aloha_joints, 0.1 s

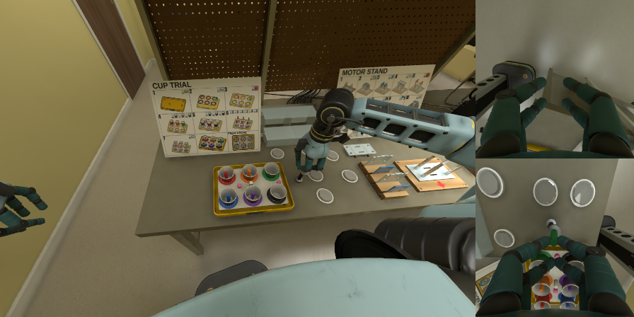R joints 110 88 -113 129 -92 87 52, 356 -333 124, 0 -1 -100, -98 18 0, 7, tips 19 -13 130, 19 10 131, -19 6 128, -19 -6 128. L joints 82 86 -78 109 -89 94 32, 409 420 161, 0 0 -100, 98 17 0, 24, tips 19 20 131, 19 -20 131, -19 -20 131, -19 20 131. Torso joints 673. Base. Head -18 52. Camera 124 -23 566, 58 -19 -79, -31 -95 0
[1.437, 1.507, -1.369, 1.896, -1.560, 1.636, 0.563, 0.21, 0.019, 0.020, 0.131, 0.019, -0.020, 0.131, -0.019, -0.020, 0.131, -0.019, 0.020, 0.131, 1.914, 1.537, -1.977, 2.258, -1.612, 1.520, 0.899, 0.07, 0.019, -0.013, 0.130, 0.019, 0.010, 0.131, -0.019, 0.006, 0.128, -0.019, -0.006, 0.128, 0.673, 0.000, 0.000, 0.000, -0.316, 0.909]

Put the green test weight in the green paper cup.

[1.437, 1.508, -1.369, 1.896, -1.559, 1.636, 0.562, 0.21, 0.019, 0.020, 0.131, 0.019, -0.020, 0.131, -0.019, -0.020, 0.131, -0.019, 0.020, 0.131, 1.900, 1.292, -1.948, 2.185, -1.539, 1.467, 1.054, 0.00, 0.019, -0.004, 0.127, 0.019, -0.005, 0.124, -0.019, -0.002, 0.124, -0.019, 0.003, 0.124, 0.673, 0.000, 0.000, 0.000, -0.315, 0.909]
